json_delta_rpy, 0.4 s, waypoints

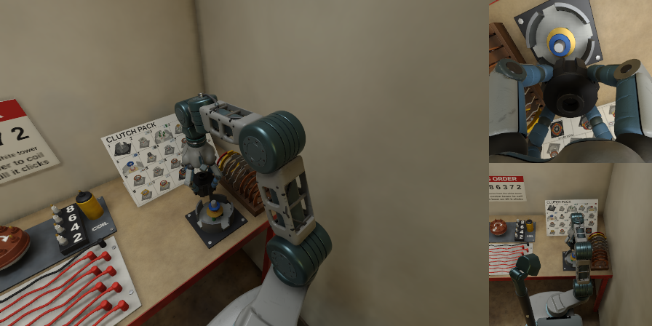R 509 -147 1034, 1 0 -100, 93 38 1, 67, tips 0 -43 157, 42 0 157, 0 43 157, -43 0 157. Base. Camera 4 106 1567, 57 -51 -64, -66 -75 0

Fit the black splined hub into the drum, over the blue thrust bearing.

{"arm": {"position": {"x": -53.2, "y": 2.0, "z": -1.5}, "rotation": {"roll": 0.0, "pitch": 0.3, "yaw": -2.1}, "grip": 0.32, "thumb": {"thumb_x": 0.0, "thumb_y": 20.6, "thumb_z": -6.7}, "index": {"index_x": -30.2, "index_y": 0.0, "index_z": -11.7}, "middle": {"middle_x": 0.0, "middle_y": -32.3, "middle_z": -12.7}, "ring": {"ring_x": 31.1, "ring_y": 0.0, "ring_z": -11.8}}}
